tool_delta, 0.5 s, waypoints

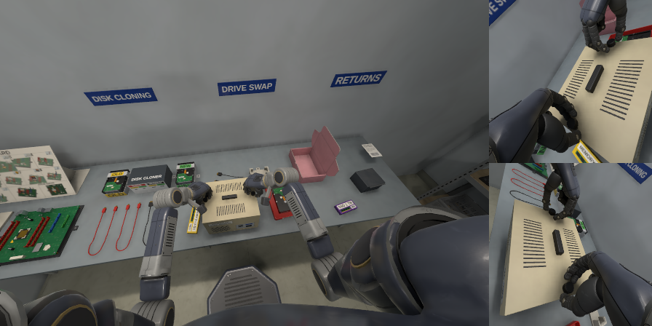R 38 683 354, 1 100 0, -87 0 49, 25, tips 15 27 124, 24 66 125, 6 67 125, -10 40 66, -22 39 59. L -178 685 322, 0 100 -1, -44 -1 -90, 24, tips 15 -27 125, 24 -66 126, 7 -67 126, -10 -41 66, -22 -39 59. Base. Head -10 52. Camera 1680, 0 79 61, 100 0 0

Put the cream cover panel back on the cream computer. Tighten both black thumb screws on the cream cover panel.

R498498502500500400500t499501500i500499500m500500500r500500500l501500500 L501498501500500401501t500500500i500500500m499500500r500500500l501500501 B500500500 E500500
